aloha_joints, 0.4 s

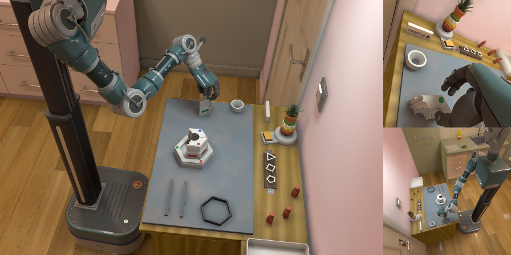R joints 28 -3 -64 86 -14 -99 84, 461 130 113, -1 0 -100, 91 -42 -1, 36, tips 15 21 125, 24 72 125, 6 72 126, -10 40 66, -22 39 59. Torso joints 915. Base. Camera 570 -993 1178, -10 66 -75, 98 17 2
[0.482, -0.058, -1.121, 1.495, -0.239, -1.729, 1.472, 0.37, 0.015, 0.021, 0.125, 0.024, 0.072, 0.125, 0.006, 0.072, 0.126, -0.010, 0.040, 0.066, -0.022, 0.039, 0.059, 0.915, 0.000, 0.000, 0.000]

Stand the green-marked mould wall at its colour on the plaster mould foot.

[0.526, -0.031, -1.212, 1.419, -0.164, -1.664, 1.575, 0.37, 0.015, 0.021, 0.125, 0.024, 0.072, 0.126, 0.006, 0.072, 0.126, -0.010, 0.040, 0.065, -0.021, 0.039, 0.058, 0.915, 0.000, 0.000, 0.000]
